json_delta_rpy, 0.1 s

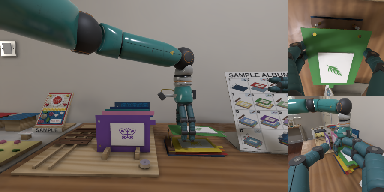R 631 -16 213, -21 98 0, 98 21 0, 26, tips 0 -22 146, 12 21 146, -12 21 147. L 631 218 63, 3 -2 -100, 83 56 1, 108, tips 0 64 146, 12 -60 147, -12 -61 147. Base. Head 36 4. Camera 173 53 213, 81 58 -8, 58 -81 0

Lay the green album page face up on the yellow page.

{"left": {"position": {"x": -2.5, "y": 2.8, "z": -3.3}, "rotation": {"roll": -0.2, "pitch": -0.8, "yaw": 0.3}, "grip": 0.74}}
